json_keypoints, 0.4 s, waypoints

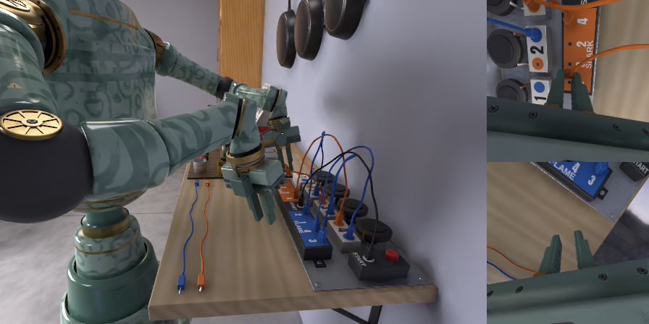R 460 -158 928, 28 12 -95, 83 -53 17, 21. L 520 153 916, 25 -22 -94, -97 1 -26, 12. Base. Camera 463 -630 1214, -10 93 -34, 99 11 3
{"right": {"points": [426.7, -172.4, 1042.6, 443.3, -147.0, 924.7, 477.0, -168.7, 931.8]}, "left": {"points": [489.5, 180.1, 1029.1, 504.4, 153.4, 912.0, 535.1, 153.2, 920.3]}, "base": [0.0, 0.0, 0.000]}

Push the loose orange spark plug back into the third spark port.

{"right": {"points": [426.8, -172.2, 1042.6, 443.4, -147.0, 924.7, 477.0, -168.8, 931.8]}, "left": {"points": [496.7, 201.2, 1017.4, 514.4, 150.7, 909.5, 533.7, 154.7, 912.6]}, "base": [-0.3, 0.0, 0.001]}
